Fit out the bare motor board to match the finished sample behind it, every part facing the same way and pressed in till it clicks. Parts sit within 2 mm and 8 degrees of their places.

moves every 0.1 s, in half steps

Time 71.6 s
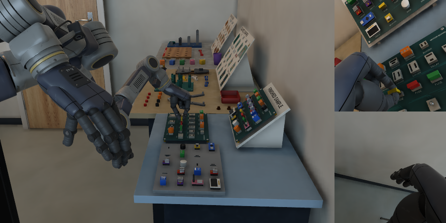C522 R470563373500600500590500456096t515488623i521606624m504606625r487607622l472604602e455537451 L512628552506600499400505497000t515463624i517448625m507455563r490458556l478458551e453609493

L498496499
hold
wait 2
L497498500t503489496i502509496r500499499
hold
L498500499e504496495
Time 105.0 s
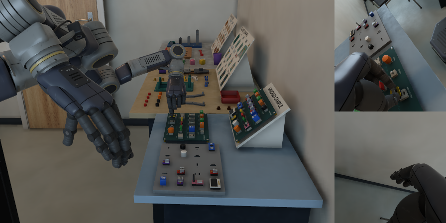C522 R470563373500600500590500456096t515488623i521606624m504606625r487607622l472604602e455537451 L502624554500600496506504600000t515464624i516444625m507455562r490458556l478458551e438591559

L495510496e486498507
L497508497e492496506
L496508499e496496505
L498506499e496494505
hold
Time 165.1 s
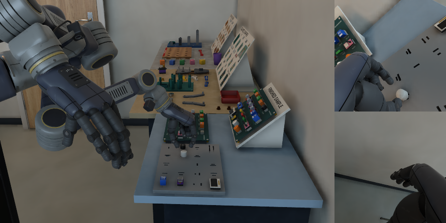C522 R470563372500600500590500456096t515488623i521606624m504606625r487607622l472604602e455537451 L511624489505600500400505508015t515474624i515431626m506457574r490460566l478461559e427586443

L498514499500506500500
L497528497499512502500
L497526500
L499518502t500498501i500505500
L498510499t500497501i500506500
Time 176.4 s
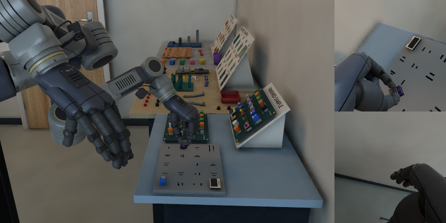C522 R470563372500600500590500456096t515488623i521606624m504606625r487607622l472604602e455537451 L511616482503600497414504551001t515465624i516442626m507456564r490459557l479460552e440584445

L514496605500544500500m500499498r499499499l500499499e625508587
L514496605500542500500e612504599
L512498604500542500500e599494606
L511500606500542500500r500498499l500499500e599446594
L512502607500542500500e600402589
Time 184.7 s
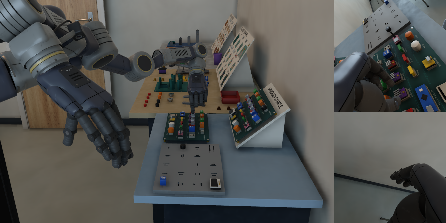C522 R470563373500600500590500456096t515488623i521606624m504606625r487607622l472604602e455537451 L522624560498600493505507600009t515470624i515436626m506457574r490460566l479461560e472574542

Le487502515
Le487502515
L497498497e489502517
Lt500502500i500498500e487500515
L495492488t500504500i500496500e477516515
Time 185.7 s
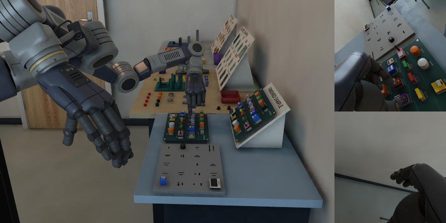C522 R470563373500600500590500456096t515488623i521606624m504606625r487607622l472604602e455537451 L519620546498600494505506600015t515474624i515433626m506456574r490460566l479461560e456587550

L472488396e464544490
L471490397500500500500e467530499
L471492397e471520504
L474494397498500499500e475512508
L474496397e484506507
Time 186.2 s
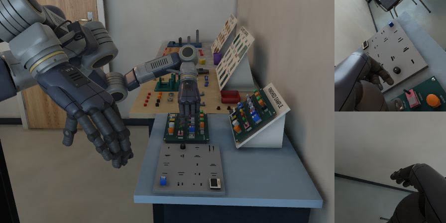C522 R470563373500600500590500456096t515488623i521606624m504606625r487607622l472604602e455537451 L511618518498600495506506600015t515474624i515433626m506456574r490460566l479461560e447595550

L472498396e492512494
L474498397500500500500e500520479
L474498397e506520471
L474500397
L473502399500502497500
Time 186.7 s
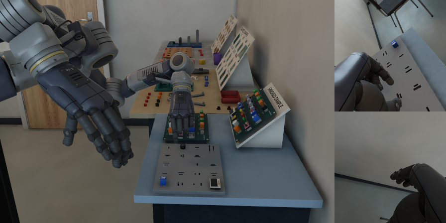C522 R470563373500600500590500456096t515488623i521606624m504606625r487607622l472604602e455537451 L504618489498600495507505600015t515474624i515433626m506456574r490460566l479461560e447600545

L473502399
L473504399
L473506399e520506467
L473510404e519508461
L477512415e516512459
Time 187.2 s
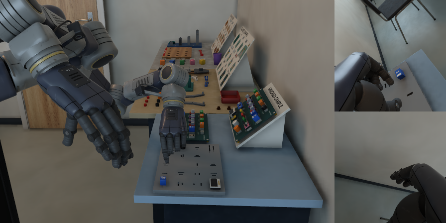C522 R470563373500600500590500456096t515488623i521606624m504606625r487607622l472604602e455537451 L497620461499600496508505600015t515474624i515433626m506456574r490460566l479461560e451603535

L481514432500502500500e511508468
L486518452
L492514472
hold
L497500500
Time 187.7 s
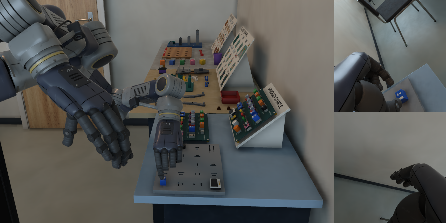C522 R470563372500600500590500456096t515488623i521606624m504606625r487607622l472604602e455537451 L494624450499600496509504600015t515474624i515433626m506456574r490460566l479461560e453605529

hold
hold
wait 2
L500500500
hold
L499498502
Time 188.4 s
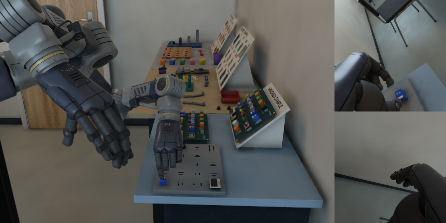C522 R470563372500600500590500456096t515488623i521606624m504606625r487607622l472604602e455537451 L494624450499600496509505600015t515474624i515433626m506456574r490460566l479461560e453605529

hold
hold
L498516499501498498500
L500530500500496497500
L500528500
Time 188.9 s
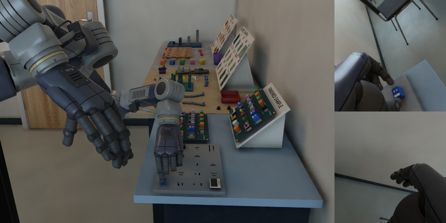C522 R470563372500600500590500456096t515488623i521606624m504606625r487607622l472604602e455537451 L494628450500600495507505600015t515474624i515433626m506456574r490460566l479461560e451607529

L497518500t500496500i500505500
L497510500t500495500i500506500
L498504499i500506500
L498502499t500496500i500506500
Lt500499500i500504499
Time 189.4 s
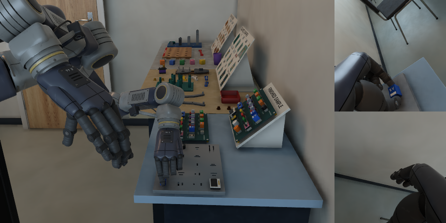C522 R470563372500600500590500456096t515488623i521606624m504606625r487607622l472604602e455537451 L494630450500600495507505600008t515470624i515438626m506457574r490460566l479461560e449608529

Lt501493498i502508497m500500498r500500499l500499498
Lt501488496i502513495m500500497r500500497l501500497
L500494500t501486495i502513495m500500497l501500497
L497486500t501486496i502513496m500500497r500500497l501500497
L497476500m500500497r500500497
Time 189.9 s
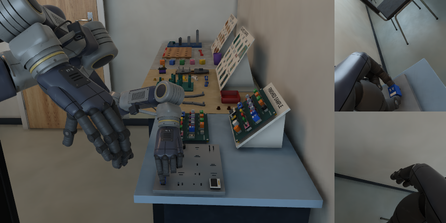C522 R470563372500600500590500456096t515488623i521606624m504606625r487607622l472604602e455537451 L494629450500600495507505600006t515469624i516440625m506456571r490460562l479461556e449607529

L499470504500498500500m500500497l500500498
L505466522500486500500i502514495m500500497r500500497l500500498
L512466544500470500500
L522474570502456501500m500500497r500499497l500499498
L528480588502446501500e454514527
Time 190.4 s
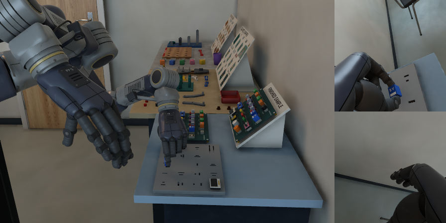C522 R470563372500600500590500456096t515488623i521606624m504606625r487607622l472604602e455537451 L498621463501600496480504598007t515469624i516440625m506456566r490459558l479460553e446608532

L531486594500440500500t502486496m500500497l500499498e448516522
L531490594500440500500m500500497r500499498e450518513
L531492594500440500500e456516505
L531496597503440500500e460514501
L531498597503440500500i502513496m500499499r499498499l500499499e467512499
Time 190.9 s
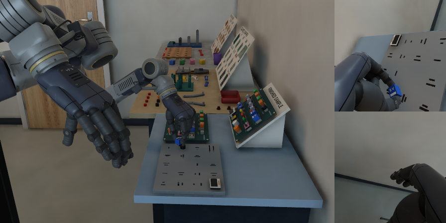C522 R470563373500600500590500456096t515488623i521606624m504606625r487607622l472604602e455537451 L508619490503600497429504570007t515469624i516440625m506456563r490458556l478459551e432613535

L531500594500438500500e474510497
L531504594500438500500e480508496
L531506594503442500500
L529510584503448500500
L523512572501454498500
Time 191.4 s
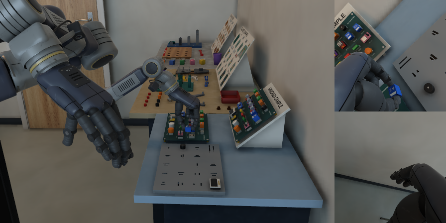C522 R470563373500600500590500456096t515488623i521606624m504606625r487607622l472604602e455537451 L516621515504600499403504522007t515469624i516439626m506455562r490457555l478458551e427615534

L516518553501464498500
L510518535501476498500
L504512517
hold
hold
hold
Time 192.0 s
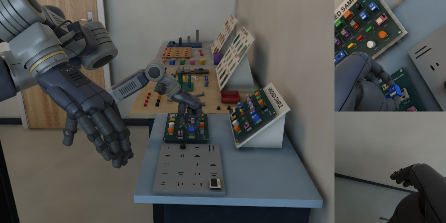C522 R470563373500600500590500456096t515488623i521606624m504606625r487607622l472604602e455537451 L519624522505600500400505508007t515469624i516439626m506455562r490457555l478458551e426616532

hold
hold
L498498496500498500500
hold
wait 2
L498504499502498501500
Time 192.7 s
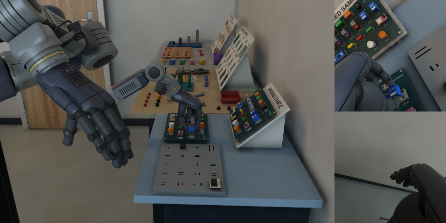C522 R470563373500600500590500456096t515488623i521606624m504606625r487607622l472604602e455537451 L519624522505600500400505507007t515469624i516439626m506455562r490457555l478458551e426616532

L498510499502496504500
L498512499
L498510499
L498508499
L498506499
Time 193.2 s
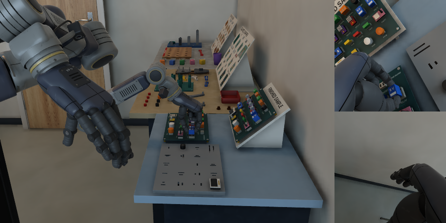C522 R470563373500600500590500456096t515488623i521606624m504606625r487607622l472604602e455537451 L519627522503600500400503505007t515469624i516439626m506455562r490457555l478458551e425616531

hold
hold
L497508497t502485495i503516494
L496512499t502482494i503519493
L496510499
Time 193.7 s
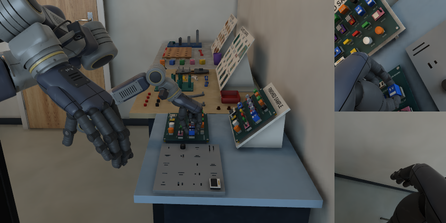C522 R470563372500600500590500456096t515488623i521606624m504606625r487607622l472604602e455537451 L519628522504600501400503505006t515468624i516439625m506455562r490457555l478458551e425617530

hold
Lt503482494
hold
Lt503478492i504523490
L497510497t504470487i506531484
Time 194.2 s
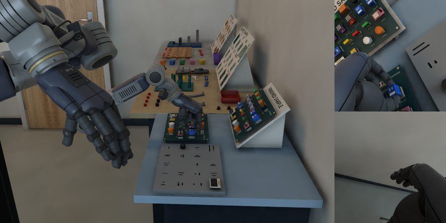C522 R470563372500600500590500456096t515488623i521606624m504606625r487607622l472604602e455537451 L519628522504600501400504505006t515468624i515439625m506455562r490457555l478458551e425617530

L497512497t505469486i507532483
L496520499t505468486
L496524499
L497522497
hold
hold
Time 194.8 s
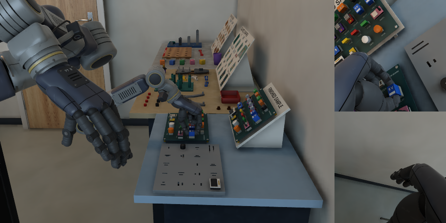C522 R470563372500600500590500456096t515488623i521606624m504606625r487607622l472604602e455537451 L519630522504600501400504505005t515468623i516440625m506455562r490457555l478458551e424617529

L498506499t502483495i503517494
L498498499t500499500i500501500
L497496500t500501500i500499500
Lt500502500i500497500
Lt500503499i500497499
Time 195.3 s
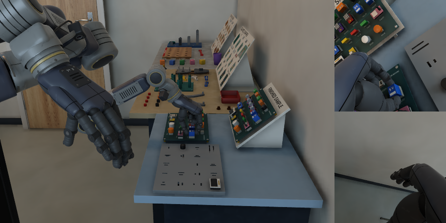C522 R470563373500600500590500456096t515488623i521606624m504606625r487607622l472604602e455537451 L519629522503600500400503505009t515470624i515437625m506455562r490457555l478458551e424617530

hold
L498494499t500502500i500498500
L498488499m500500502r500501502l500501501e507492514
L500478497m500501506r501504504l501502505
L497470495500504500500t501501501i500499500m500501511r500503510l501502509
